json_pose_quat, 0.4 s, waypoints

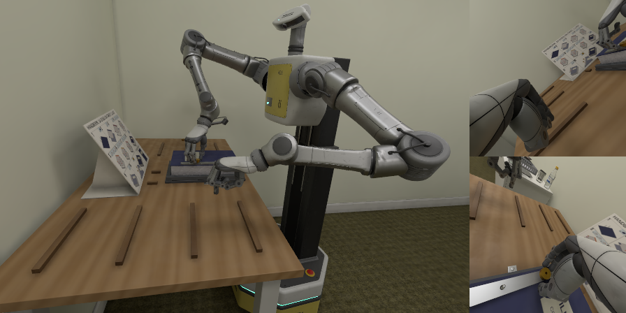R 478 17 846, 0 -1 -100, 76 65 -1, 33, tips 15 26 134, 25 75 135, 6 75 135, -11 44 71. L 469 366 863, 35 -13 -93, -87 32 -38, 0, tips 22 -47 87, 19 -52 134, 6 -47 80, -11 -43 72. Base. Camera 619 976 1180, -29 -90 -31, -95 29 6
{"right": {"position": [0.478, 0.017, 0.846], "rotation": [0.000, 0.420, 0.908, -0.004], "gripper": 0.033, "thumb": [0.015, 0.026, 0.134], "index": [0.025, 0.075, 0.135], "middle": [0.006, 0.075, 0.135], "ring": [-0.011, 0.044, 0.071]}, "left": {"position": [0.469, 0.366, 0.863], "rotation": [0.110, -0.559, 0.806, -0.157], "gripper": 0.000, "thumb": [0.022, -0.047, 0.087], "index": [0.019, -0.052, 0.134], "middle": [0.006, -0.047, 0.080], "ring": [-0.011, -0.043, 0.072]}, "base": [0.000, 0.000, 0.000]}

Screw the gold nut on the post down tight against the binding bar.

{"right": {"position": [0.479, 0.018, 0.848], "rotation": [0.000, 0.422, 0.906, -0.004], "index": [0.026, 0.075, 0.136]}, "left": {"position": [0.469, 0.365, 0.863], "rotation": [0.107, -0.557, 0.808, -0.157], "thumb": [0.022, -0.048, 0.086], "middle": [0.006, -0.046, 0.081], "ring": [-0.011, -0.043, 0.071]}, "base": [0.000, 0.000, 0.001]}
